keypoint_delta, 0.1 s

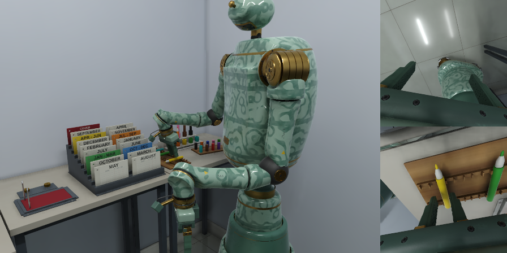R -87 468 1400, 24 95 20, -66 0 75, 26. L -23 547 793, 0 100 0, -18 0 98, 110. Base. Camera 1321, 0 23 97, 100 1 0

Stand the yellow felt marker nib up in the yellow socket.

R498516502 L500500500 B500500500
